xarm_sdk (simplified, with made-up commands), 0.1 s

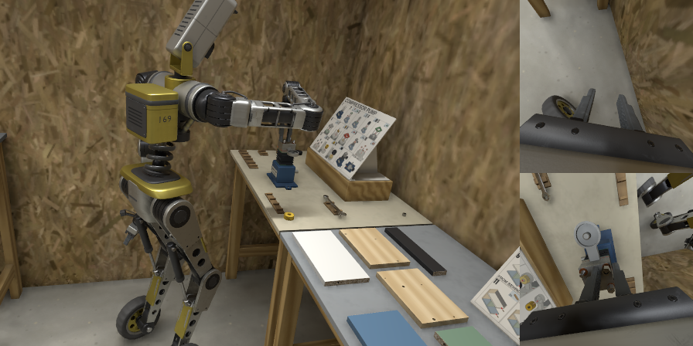R 481 -122 1004, 0 0 -100, -89 46 0, 22. L 19 359 420, -22 40 -89, 83 56 4, 40. Base. Camera -707 -1142 1448, 67 64 -36, 72 -69 11
right.set_servo_cartesian([481.4, -122.0, 1004.1, -180.0, 0.2, -117.3])
right.set_gripper_position(169)
left.set_servo_cartesian([19.3, 359.2, 420.4, 177.2, -27.1, 125.5])
left.set_gripper_position(307)
base.move(0.0, 0.0, 0.0)

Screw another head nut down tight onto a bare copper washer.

right.set_servo_cartesian([481.7, -121.8, 1004.0, -180.0, 0.2, -88.3])
left.set_servo_cartesian([19.4, 359.3, 420.4, 177.2, -27.1, 125.5])
